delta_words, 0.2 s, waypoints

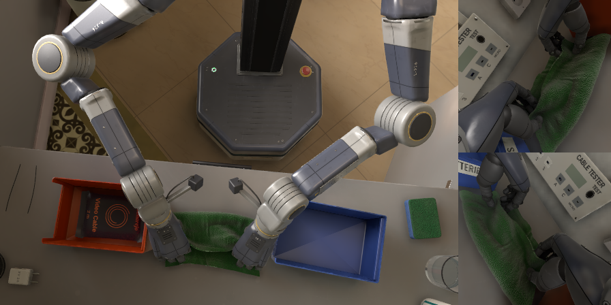R -121 1047 -13, -3 100 -2, 40 -1 -92, 10, tips 16 36 122, 21 59 124, 4 63 125, -12 60 122, -27 62 109. L 39 1047 -27, 4 100 -3, 56 1 83, 11, tips 16 -35 122, 21 -59 124, 4 -63 124, -13 -60 122, -28 -62 109. Camera 1067, 0 98 19, 100 0 0

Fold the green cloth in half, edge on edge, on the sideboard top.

R left 1 away 2 tipnear 1 ccw 2 tipleft 1 close 10t501507498i500496499m500497499r500497500l500498500 L right 2 up 1 away 3 tipnear 1 cw 1 tipright 1 close 9t500494499i500503499m500503500r500502500l500502500
